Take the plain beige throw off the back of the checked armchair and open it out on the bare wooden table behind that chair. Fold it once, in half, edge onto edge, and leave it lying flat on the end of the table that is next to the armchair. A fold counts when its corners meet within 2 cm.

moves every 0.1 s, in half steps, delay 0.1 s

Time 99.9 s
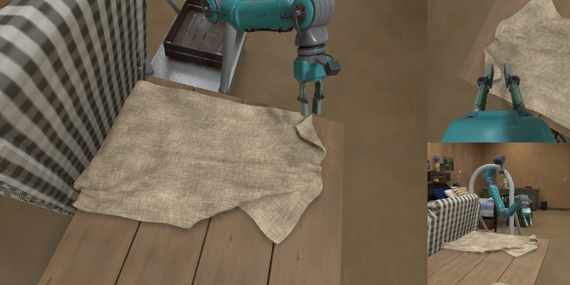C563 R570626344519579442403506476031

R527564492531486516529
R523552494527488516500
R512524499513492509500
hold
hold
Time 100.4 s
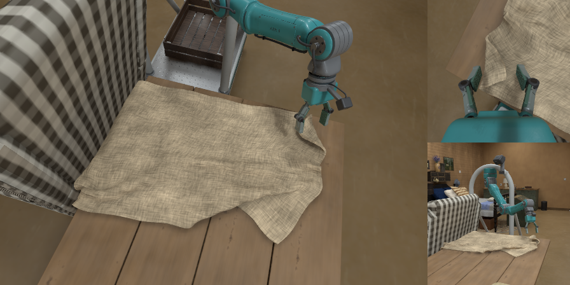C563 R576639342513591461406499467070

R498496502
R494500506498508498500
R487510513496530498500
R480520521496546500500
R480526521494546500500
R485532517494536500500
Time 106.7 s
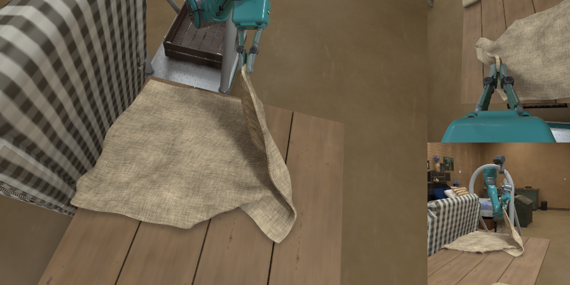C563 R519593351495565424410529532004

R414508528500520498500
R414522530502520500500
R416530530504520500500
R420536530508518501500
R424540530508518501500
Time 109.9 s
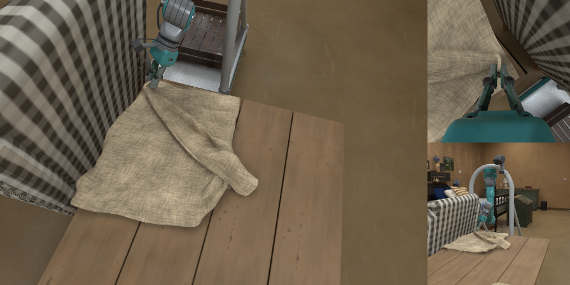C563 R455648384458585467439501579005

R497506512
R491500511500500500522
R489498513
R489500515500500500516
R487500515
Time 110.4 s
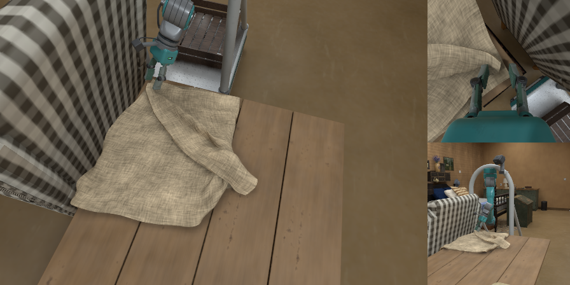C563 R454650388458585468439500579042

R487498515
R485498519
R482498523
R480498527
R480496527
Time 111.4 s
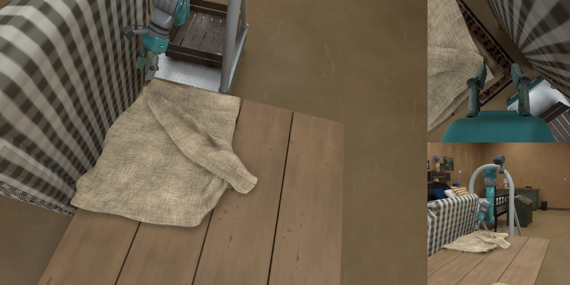C563 R448646395458585467438500579053

R526460468496498500500
R515474481
R504490494
hold
hold
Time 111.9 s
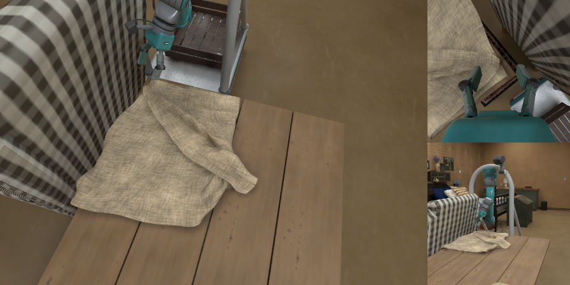C563 R453638389458584465438502578070

hold
hold
R512486467494492504491
R525474432490484505490
R532470418488482505500
R532472418488480505500
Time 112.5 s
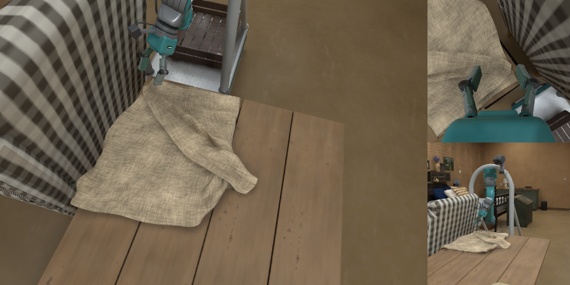C563 R457635379459581458432504573070

R532474418488480505500
R530476418488480505500
R530478418488480505500
R530480416490482505500
R532482416492482505500
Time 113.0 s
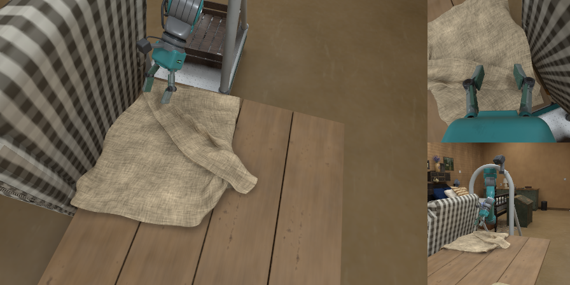C563 R465629356464574443420506560060

R532484418492482505500
R532486418492482503500
R532488416494482504500
R532490416496482506500
R532494416496484506500
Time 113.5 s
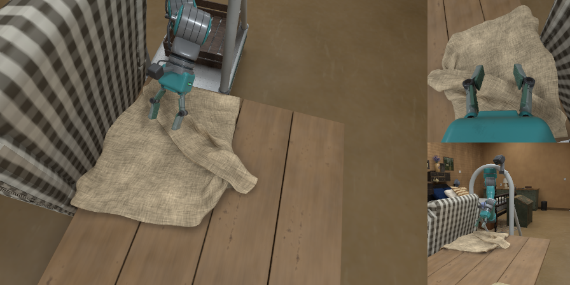C563 R473627335469569435412506547060

R532496416496484506500
R532496416498484504500
R532498418500484504500
R530500424500484504500
R518500453500490502500
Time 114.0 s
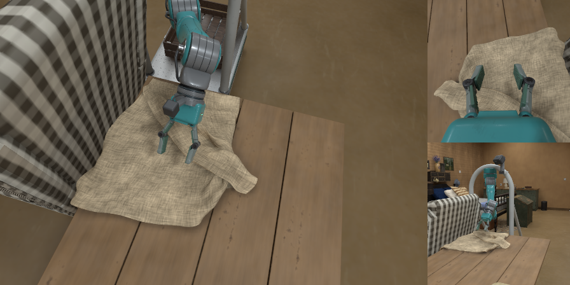C563 R482626309476567430406501533060

R505498486
hold
hold
R538502499496504502520
R579508494494510502500
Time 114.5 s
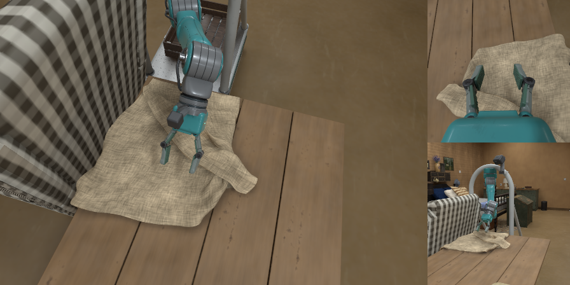C563 R484627305477567429405500531060

R597510495492512501500
R592512497492512501500
R591510495492512501500
R591510495492510503500
R593510495494508504500
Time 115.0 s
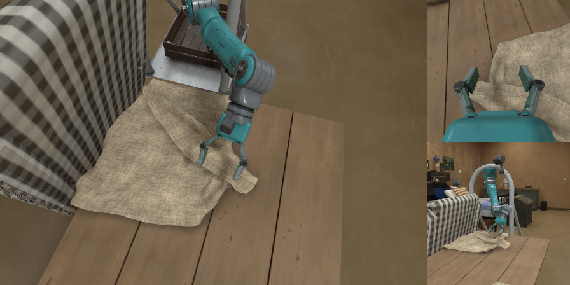C563 R510631303468561428409501541080

R587510496496506504500
R552504500496504504500
hold
R498496502
hold
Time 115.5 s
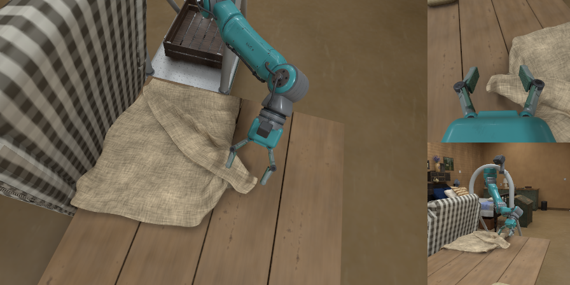C563 R524633302463557427411500545080

R500500502500498498489
R506520494500490498500
R513540487500480500480
R517548487500478500500
R515548489500480500500
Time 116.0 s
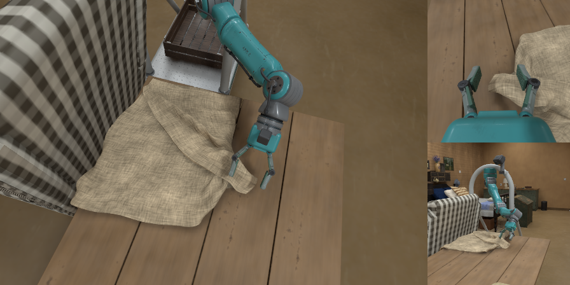C563 R526638300469558425408500538071

R510550495
R502550500
R500538502
R498524502
R500512504
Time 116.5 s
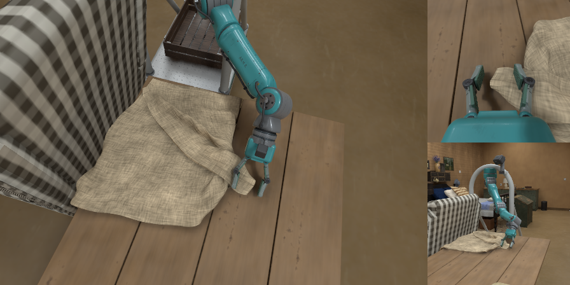C563 R529652298475558422405500530060

hold
R498506504500498498489
hold
hold
hold
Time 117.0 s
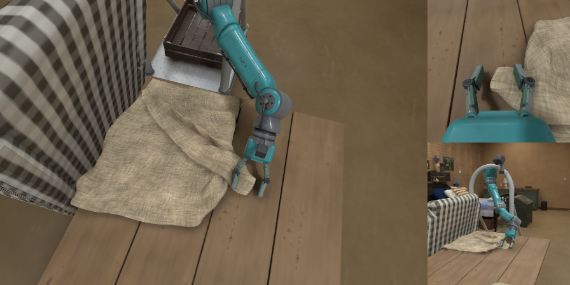C563 R529652298476557422404499529057

hold
hold
R496508504502500498490
R491506507
R491506509500500496487
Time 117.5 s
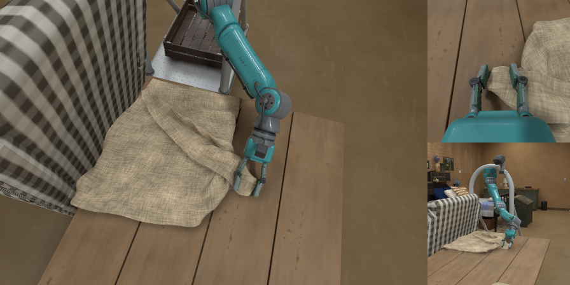C563 R528652298475558422404499529041

R489506509
R487506511500500498490
R485506511502500498490
R485504509502500498490
R485504509502502498490
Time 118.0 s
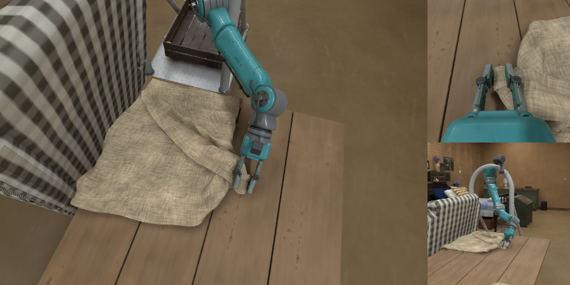C563 R526652300476557422404500529021

R485504509502502500491
R485506509502500500492
R487502507500500500495
R488502505500502500495
R492502505
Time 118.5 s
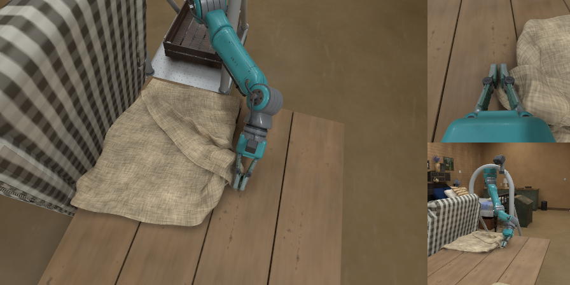C563 R523653301476558422404500529002

hold
R496500504
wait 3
R500498502500500500513
R502496502500500500529
R504496500
R506494500500500500540
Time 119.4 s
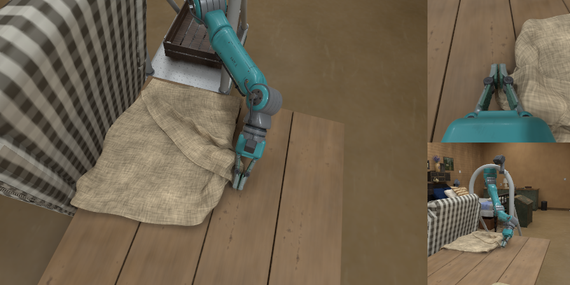C563 R523652301476558422405500530002

R506490502500500500540
R506486502500500500540
R508474507500500500527
R509462511500500500519
R509458513
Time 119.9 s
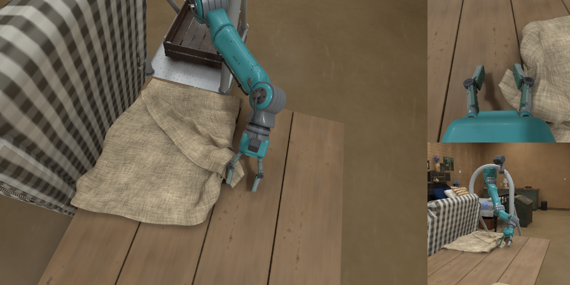C563 R525650302476558422404500530058

R507462511
R504476506
hold
hold
R500496504
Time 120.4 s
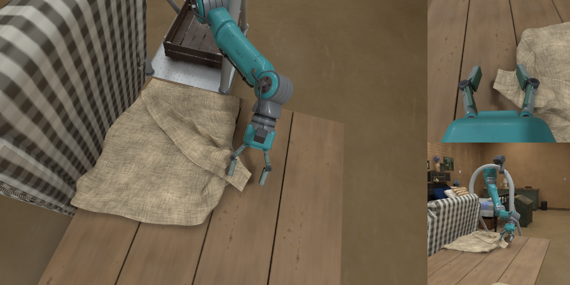C563 R527643303476558422405500530070

hold
R498500500502502498500
R491518491510514495500
R485536487519524493500
R487536489517522493500
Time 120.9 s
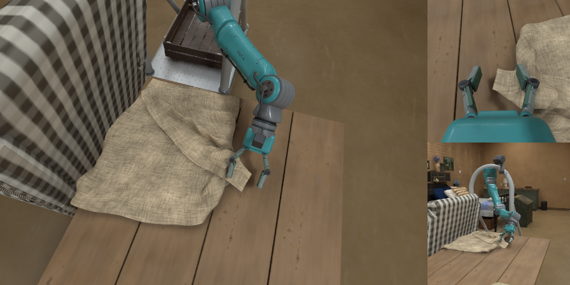C563 R526646302472562427407501536070

R490528495510516495494
R494518500
R496510504502502500483
R496508506
R495506508500498498485
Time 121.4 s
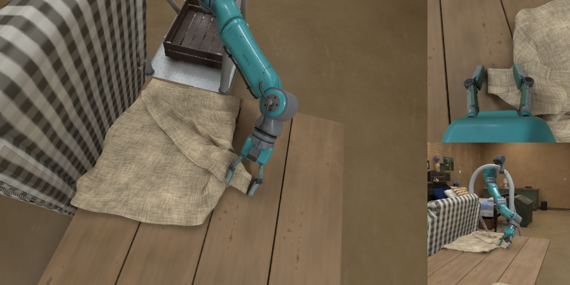C563 R524652300466568435411499546054

R493504510
R491504511500500496490
R489506511500500498490
R487504513500500498490
R485502513500500498490
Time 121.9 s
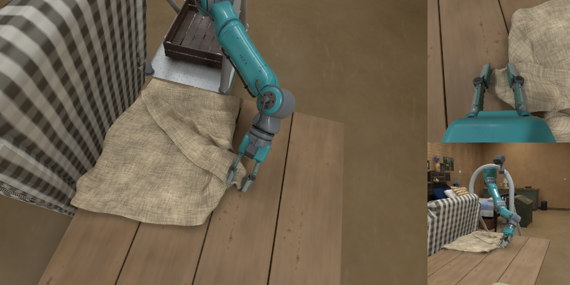C563 R522651302466568435411499545031

R487502511500500498490
R487502511500500498490
R487500511500500500491
R487500511500500500493
R489500509
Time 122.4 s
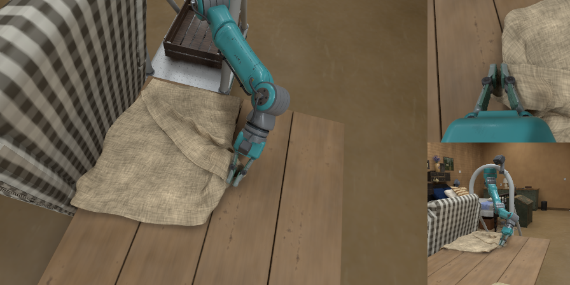C563 R519651304467568435411500545008

R489500507
R491500507
hold
R498500504500500500490
hold
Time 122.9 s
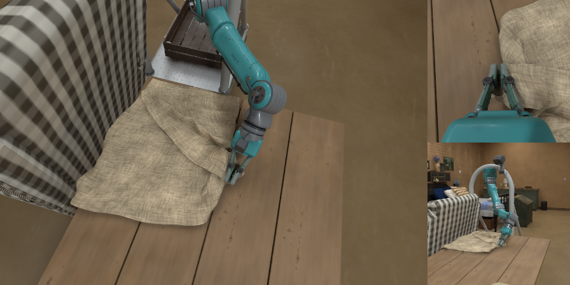C563 R517651305467568435411500545005

R498500504
hold
hold
R500474498
R501446492500498502500
R499430490498498502500
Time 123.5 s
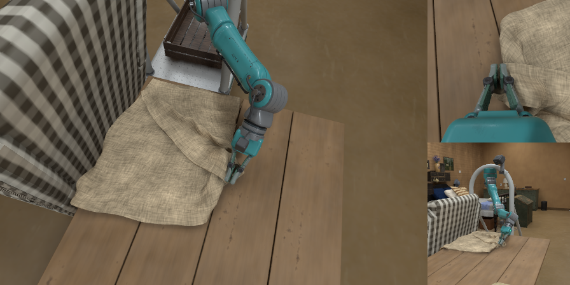C563 R518648305467568434411500545004

R497430490
R493426485498502502500
R489420483
R485420483498504502500
R481416481496504502500
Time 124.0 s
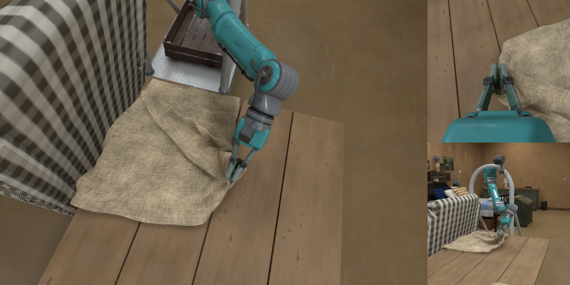C563 R516628300466566434411500546004

R479416482496506502500
R475416482498506502500
R471418482498506502500
R465420483498506502500
R459424485498508502500
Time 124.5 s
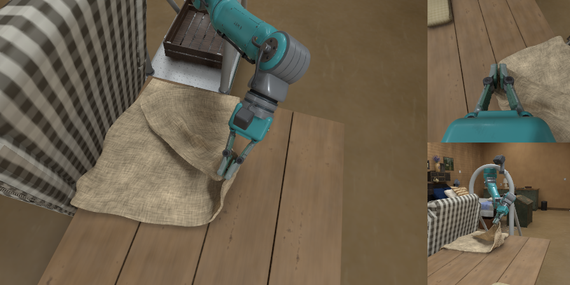C563 R509607294461564434413500550004

R455424485496508502500
R455424485496508502500
R455426487498508502500
R451430488498510502500
R449434490498512500500
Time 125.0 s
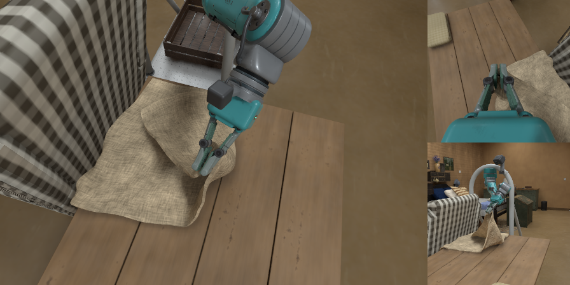C563 R497587290456562435417500556004

R446440494498512500500
R446448498500512500500
R466470501500508500500
hold
R500496504
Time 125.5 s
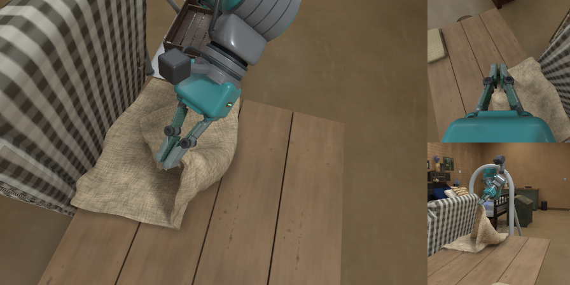C563 R486575288450562439423500563004

hold
hold
hold
hold
R498496502
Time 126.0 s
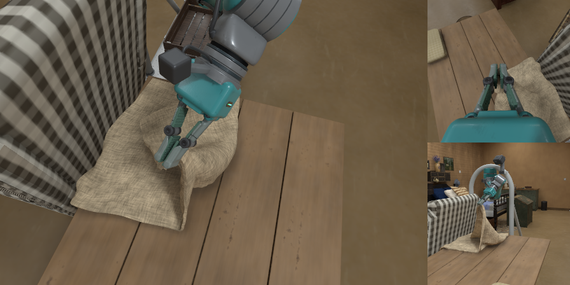C563 R486575288450562439423500563004

hold
hold
R500498504
hold
hold
hold
